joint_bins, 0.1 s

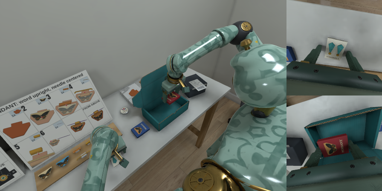R joints 147 12 -110 100 142 -88 106, 515 -12 909, 13 -1 -99, 1 100 -1, 77. L joints 74 79 -45 125 122 -114 75, 484 365 814, 16 -3 -99, 9 100 -1, 74. Torso joints 121. Base. Camera 160 382 1430, 61 -39 -69, -61 -79 -10

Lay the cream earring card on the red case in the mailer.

123 127 126 128 121 132 128 165 129 127 128 127 129 127 130 106 128 128 128 128
